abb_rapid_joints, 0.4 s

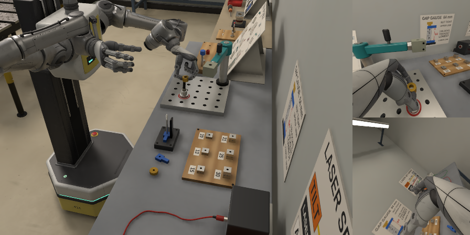R joints -31 107 64 144 -145 90 -9, 493 -406 1188, 99 13 -3, 13 -99 8, 104, tips 9 -10 133, 25 112 135, 7 113 135, -11 113 131. L joints 72 28 -61 118 34 -84 109, 607 -127 955, 10 -51 -85, -99 -4 -9, 12, tips 16 -29 122, 18 -66 124, 7 -49 68, -11 -47 60. Torso joints 574. Base. Camera 839 -1267 1621, -19 78 -60, 97 24 0
T_ROB_R: MoveAbsJ [-31.4,107.1,64.5,143.9,-144.8,89.9,-8.5], vmax, fine, tool0;
T_ROB_R: g_MoveTo 103.7;
T_ROB_R: Set_thumb [8.8,-10.0,133.1];
T_ROB_R: Set_index [24.9,112.3,134.9];
T_ROB_R: Set_middle [6.5,112.7,135.3];
T_ROB_R: Set_ring [-11.4,113.1,131.3];
T_ROB_L: MoveAbsJ [72.3,28.0,-60.9,118.4,34.0,-84.2,108.5], vmax, fine, tool0;
T_ROB_L: g_MoveTo 12.4;
T_ROB_L: Set_thumb [16.1,-28.8,122.1];
T_ROB_L: Set_index [18.3,-66.4,123.9];
T_ROB_L: Set_middle [6.9,-48.5,67.8];
T_ROB_L: Set_ring [-10.7,-46.7,60.3];
Set_torso [574.2];
Set_base [0.0,0.0,0.0];

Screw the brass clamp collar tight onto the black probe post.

T_ROB_R: MoveAbsJ [-31.4,107.1,64.4,143.9,-144.8,89.8,-8.5], vmax, fine, tool0;
T_ROB_L: MoveAbsJ [70.9,27.8,-61.8,118.3,31.8,-83.4,108.7], vmax, fine, tool0;
T_ROB_L: g_MoveTo 0.0;
T_ROB_L: Set_thumb [16.1,-35.5,121.0];
T_ROB_L: Set_index [19.3,-60.0,120.8];
T_ROB_L: Set_middle [6.9,-47.7,67.9];
T_ROB_L: Set_ring [-10.7,-46.7,60.2];
Set_base [0.1,0.1,0.0];
